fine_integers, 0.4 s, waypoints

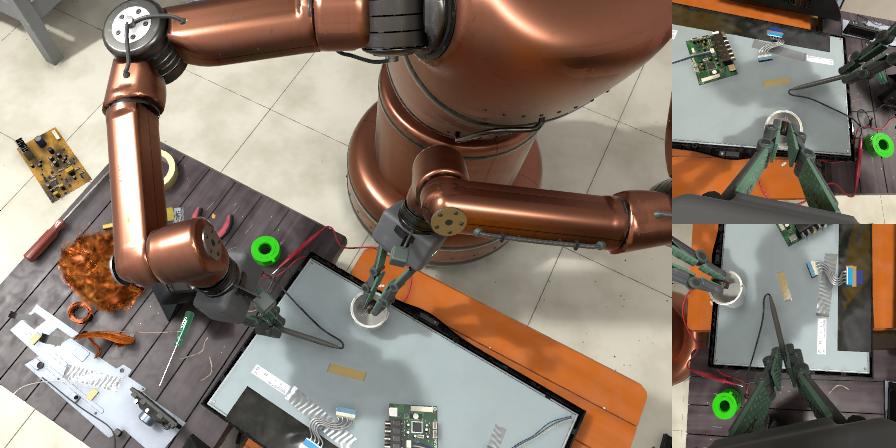R 452 -525 77, 17 28 -94, 86 -51 0, 9. L 455 -346 79, 29 -42 -86, -83 -56 0, 13. Camera 766 -481 1020, -44 10 -89, 26 97 -2
45158,-52542,7735,-25589,-14585,-4351,934,45521,-34637,7884,24896,-13166,6814,1293

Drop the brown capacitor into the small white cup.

45164,-52546,7725,-25584,-14586,-4354,30,45545,-34547,7804,24921,-13173,6793,2412
